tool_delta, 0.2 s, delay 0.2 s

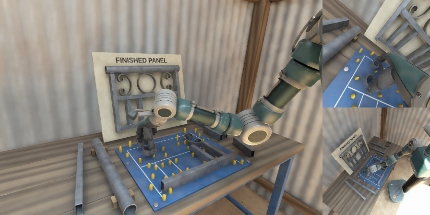R -49 346 608, -1 100 1, -51 -1 86, 93, tips 15 -7 124, 24 101 125, 6 101 126, -11 43 56, -22 42 51. Base. Camera 400, 1 30 95, 100 -3 0

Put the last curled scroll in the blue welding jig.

R500498505500497497485t501532502i498481503m501483500r500500500l501499500 B500500500
